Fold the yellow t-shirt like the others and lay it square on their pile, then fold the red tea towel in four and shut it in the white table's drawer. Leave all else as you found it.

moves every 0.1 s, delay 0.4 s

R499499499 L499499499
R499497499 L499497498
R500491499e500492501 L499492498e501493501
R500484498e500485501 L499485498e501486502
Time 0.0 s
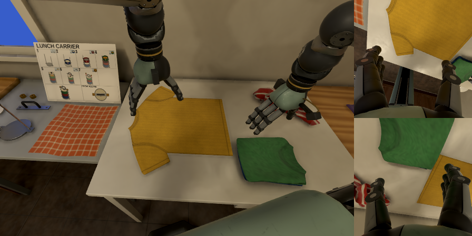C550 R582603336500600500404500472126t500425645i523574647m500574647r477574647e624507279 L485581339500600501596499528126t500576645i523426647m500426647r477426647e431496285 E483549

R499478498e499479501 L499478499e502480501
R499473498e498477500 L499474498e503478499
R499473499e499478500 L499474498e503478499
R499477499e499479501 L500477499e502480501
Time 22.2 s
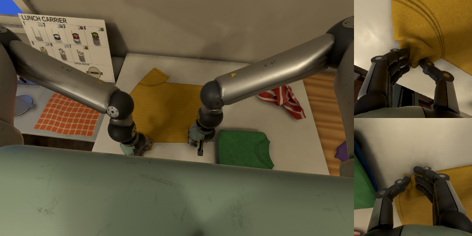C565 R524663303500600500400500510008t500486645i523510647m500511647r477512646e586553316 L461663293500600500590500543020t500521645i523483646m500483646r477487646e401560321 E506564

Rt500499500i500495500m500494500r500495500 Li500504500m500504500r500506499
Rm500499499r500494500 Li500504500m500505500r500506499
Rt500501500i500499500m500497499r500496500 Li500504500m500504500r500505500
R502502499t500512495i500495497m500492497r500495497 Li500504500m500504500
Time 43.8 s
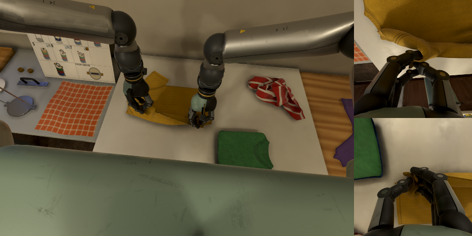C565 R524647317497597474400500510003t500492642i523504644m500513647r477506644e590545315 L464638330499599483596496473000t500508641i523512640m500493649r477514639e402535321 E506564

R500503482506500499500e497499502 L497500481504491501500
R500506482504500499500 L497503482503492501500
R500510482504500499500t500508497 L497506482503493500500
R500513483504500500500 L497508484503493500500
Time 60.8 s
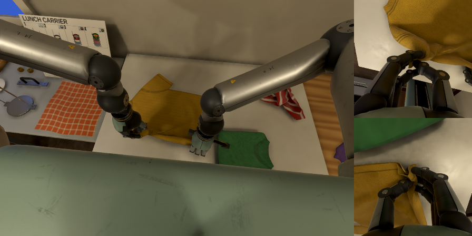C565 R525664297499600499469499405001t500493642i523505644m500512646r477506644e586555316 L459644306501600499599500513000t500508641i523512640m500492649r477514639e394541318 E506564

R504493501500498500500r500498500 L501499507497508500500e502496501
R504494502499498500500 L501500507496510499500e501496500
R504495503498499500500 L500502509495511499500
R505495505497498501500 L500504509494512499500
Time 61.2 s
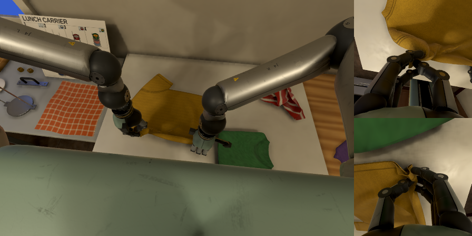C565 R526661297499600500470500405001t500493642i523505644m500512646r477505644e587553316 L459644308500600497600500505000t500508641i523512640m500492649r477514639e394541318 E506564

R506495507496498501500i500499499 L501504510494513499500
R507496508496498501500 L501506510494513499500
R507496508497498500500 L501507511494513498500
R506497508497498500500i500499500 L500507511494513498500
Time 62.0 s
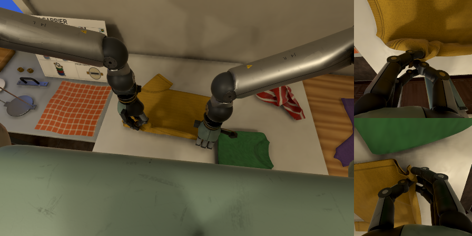C565 R530657302499600493475492403001t500494642i523505644m500512646r477505644e594548313 L459647317499598482596496471000t500508641i523512640m500492649r477514639e397541319 E506564

R504504505497498501500r500498499 L500510508494510498500
R504504505497498500500 L500510507495509498500
R503504504 L500509505496507498500
R502504503498499500500 L500507504497505498500
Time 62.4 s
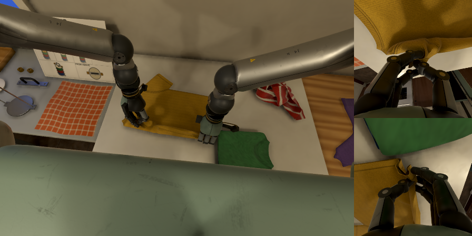C565 R532658305498599486478486403001t500494642i523504644m500512646r477505644e596548312 L459651321498596473589489455000t500508641i523512640m500492649r477514639e401543322 E506564

R502503502 L500505502498504499500
L500503501499503500500
R501500500500500500500 Lm500523489
hold
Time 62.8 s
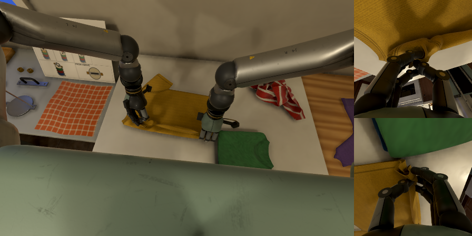C565 R533660308498598482481482404001t500494642i523504644m500512646r477505644e596549312 L459655324497594465581482445000t500508641i523512640m500492649r477514639e406545324 E506564

L500500499500500500500
hold
Rt500508497 Lm500522489r500499500
Rt500501499i500505501m500497498r500505501 L500499499501500500500t500493496i500490503m500512493r500489504
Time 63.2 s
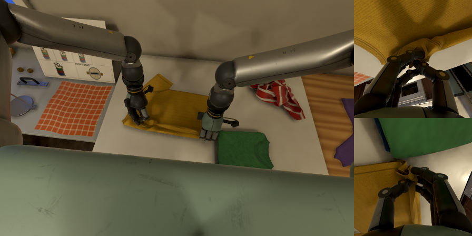C565 R533661308498598480482480404001t500494642i523504644m500512646r477505644e596549312 L459657326496593463579480441000t500508641i523512640m500492649r477514639e408546325 E506564

R501499499502500500500t500486502i500516502m500508500r500516502 L500499498502500500500t500511503i500471507m500491498r500476507
R501499499504500500500t500477503i500519502m500516500r500522502 L500500498504500500500t500524504i500460506m500477498r500464506
R500499500505500500500t500477502i500519501m500517500r500520501 L500500499506499499500t500526504i500467504m500478498r500465504
R500499500505500500500t500485501i500512501m500511500r500512500 L501500499507499499500i500480501m500483499
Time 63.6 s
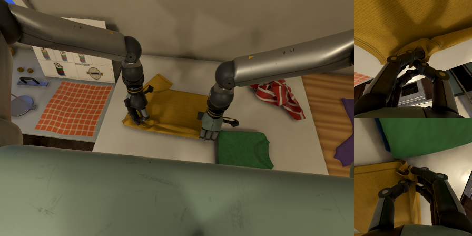C565 R534661309498598480482480404001t500494642i523504644m500512647r477505644e596550312 L460657326496593463579480441000t500508641i523512640m500492649r477514639e408547325 E506564

R500500501506500499500r500505500 L501500499507499499500t500509501
R501500501506500499500m500501500e496496502 L501500499506500499500m500497500r500495500
R500499500506500499500 L501500499506500500500
R500499500506500500500i500501500 L501501499507499500500
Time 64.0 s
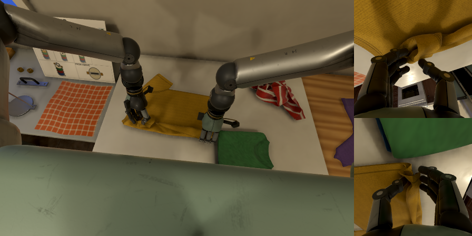C565 R534661309498599485482484403030t500477645i523522646m500525646r477524647e597549312 L459657325497595468579483441032t500525644i523477647m500475647r477481646e406546324 E506564

R501500500505500500500 L501501499507499499500
R501500500505500499500 L501500499507499499500
R500499500506500499500 L501500499507499500500
R500499500506500499500 L501501498506500500500e499499500
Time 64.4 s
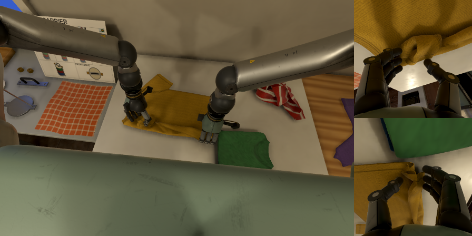C565 R534661310499600493482493402042t500469645i523528647m500529646r477529646e596548312 L460658326498597478579488440048t500533645i523469647m500468646r477469647e403546323 E506564

R501500501506500500500 L501501498506500499500
R501500500505500500500 L501500499507499499500
R500500500505500499500 L501500499507499499500
R500500501506500499500 L501501499507499500500
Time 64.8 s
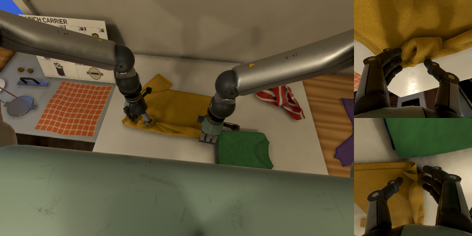C565 R534661311500600502482502402042t500469645i523529647m500529646r477529647e596548312 L460659326499599488580494440048t500534645i523468647m500468646r477468647e401546322 E506564

R500500500506500499500 L500501498507499500500
R501499500506500499500 L501501499506500499500
R501499500505500500500 L501501499506500499500
R501500500504500500500 L501500499505499500500
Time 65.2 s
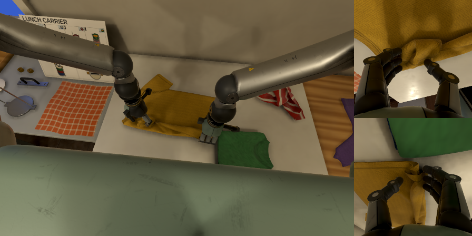C565 R534661312501600510482510402042t500469645i523529647m500529646r477529647e595549313 L461659326500600498580498441048t500534645i523468647m500468646r477468647e399546321 E506564

L501499498503499500500
L501499499
hold
R500499499501500500500
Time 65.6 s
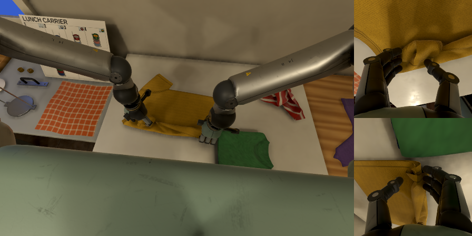C565 R534661312501598518482518403042t500469645i523529647m500529646r477529647e594549314 L461660326501600507581503441048t500534645i523468647m500468646r477468647e398547320 E506564

hold
hold
hold
R500499500 L501500500
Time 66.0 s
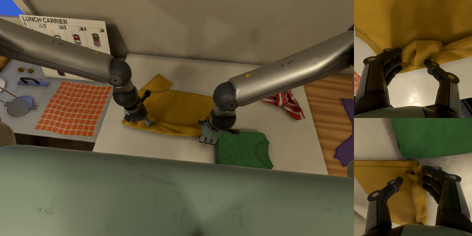C565 R534661313502598520482520404042t500469645i523529647m500529646r477529647e593549314 L461660326501600510581505442048t500534645i523468647m500468646r477468647e398547320 E506564

R499498501 L502501501
R499496503500501500500 L503501503
R499496504 L503501505501500500500
R499496505 L504501505
R499497505 L504501505
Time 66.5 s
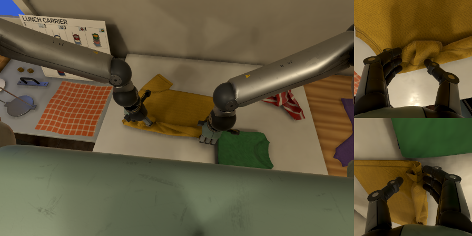C565 R534661313502598521482521404042t500469645i523529647m500529646r477529647e593549314 L461660327501600510581505442048t500534645i523468647m500468646r477468647e399547321 E506564

R500498505 L504500506
R500499505 L504500506
R501499505 L504500505
R501499505 L503499505
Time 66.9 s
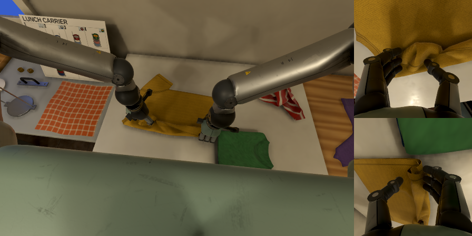C565 R534660315502598520482520404042t500469645i523529647m500529646r477529647e593548314 L462661329501599511581505442048t500534645i523468647m500468646r477468647e400548321 E506564

R501499505 L503499505
R501499506 L504499505e507497503
R501500506 L504500505
R502500506 L504499506
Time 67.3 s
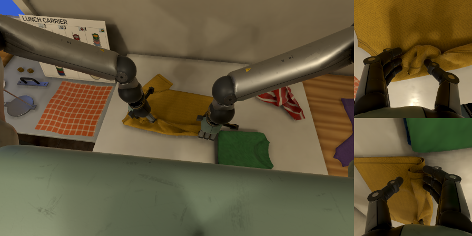C565 R534659317502598520482520404042t500469645i523529647m500529646r477529647e593548314 L464661332501599511581505442048t500534645i523468647m500468646r477468647e402548322 E506564

R502500506 L504499506
R502500506 L504499505
R501500504 L503500504
R501500502 L502500502
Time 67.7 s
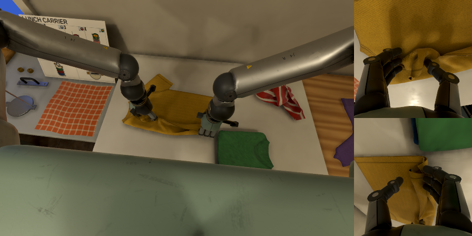C565 R534659320502598520482520404042t500469645i523529647m500529646r477529647e594547313 L465661334501599511581505442048t500534645i523468647m500468646r477468647e404547323 E506564

hold
hold
hold
hold
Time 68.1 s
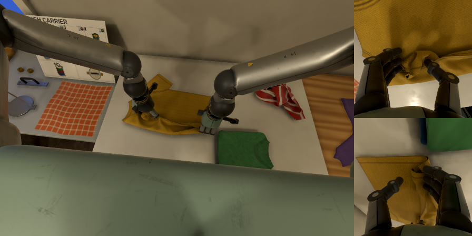C565 R535659323502598520481520404042t500469645i523529647m500529646r477529647e595547313 L467661337501599511581505442048t500534645i523468647m500468646r477468647e405547324 E506564

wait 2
R500497500499500500500 L500496499
R500494499498500500500 L500493500499500500500
R499490498497500500500 L500489500498500500500
R499486498495500500500e499487500 L500485500497500501500
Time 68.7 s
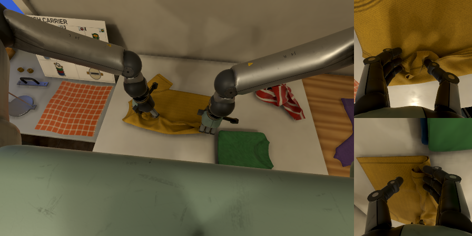C565 R535659323502598520481520404042t500469645i523529647m500529646r477529647e595547313 L467661337501599511581505442048t500534645i523468647m500468646r477468647e406547324 E506564

R499485498494500501500 L500483500497500501500
R499485499495499501500 L500483501497500500500
R499485498495499501500 L500483501497500500500
R499484498494500500500 L500483501497500501500
